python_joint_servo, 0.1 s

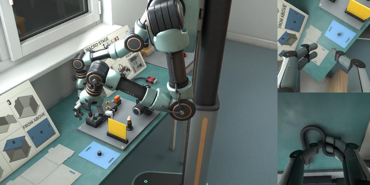R joints 21 1 49 3 -75 117, 490 -240 737, -6 3 -100, -47 -88 0, 4, tips 0 -9 145, 12 11 146, -12 11 147. L joints -18 0 134 9 -98 2, 364 200 964, 29 -16 -94, -96 -1 -29, 30, tips 0 24 145, 12 -22 147, -12 -23 147. Torso joints 841. Base. Camera 66 1192 1744, 8 -83 -55, -100 -9 0
right.servo_j([0.375, 0.017, 0.863, 0.048, -1.300, 2.034])
right.gripper.move(0.004)
right.move_thumb(0.000, -0.009, 0.145)
right.move_index(0.012, 0.011, 0.146)
right.move_middle(-0.012, 0.011, 0.147)
left.servo_j([-0.320, -0.004, 2.338, 0.158, -1.718, 0.036])
left.gripper.move(0.030)
left.move_thumb(0.000, 0.024, 0.145)
left.move_index(0.012, -0.022, 0.147)
left.move_middle(-0.012, -0.023, 0.147)
torso.move(0.841)
base.move(0.000, 0.000, 0.000)

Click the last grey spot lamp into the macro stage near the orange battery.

right.servo_j([0.375, 0.018, 0.863, 0.052, -1.302, 2.032])
right.gripper.move(0.000)
right.move_thumb(0.000, 0.015, 0.131)
right.move_index(0.012, -0.008, 0.137)
right.move_middle(-0.012, -0.010, 0.136)
left.move_index(0.012, -0.022, 0.146)
